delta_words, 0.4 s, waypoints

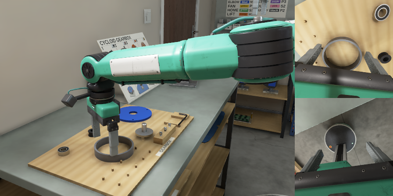R 498 25 1219, 0 100 -1, 62 1 78, 110. L -118 352 637, 0 100 0, -53 0 85, 110. Base. Camera 403, 0 33 94, 100 0 0

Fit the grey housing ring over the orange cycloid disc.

R right 0 L down 26 B500500500
